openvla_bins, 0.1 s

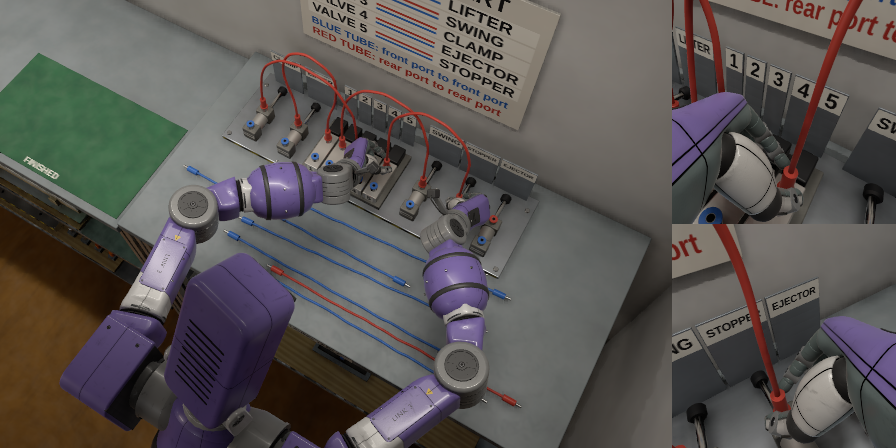R 277 -57 1575, -17 -24 96, 97 -21 12, 11, tips 14 28 125, 15 66 126, 7 43 69, -10 41 63. L 113 -144 1622, 68 18 71, 24 86 -44, 11, tips 15 -28 124, 15 -66 125, 7 -43 71, -10 -40 64. Base. Camera 1482, -3 -44 -90

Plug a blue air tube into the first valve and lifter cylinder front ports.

129 129 127 128 128 128 28 128 128 128 128 128 128 128 128 128 128 127 129 126 128 127 128 128 128 29 128 128 128 128 128 128 128 128 128 128 128 128 128 128 128
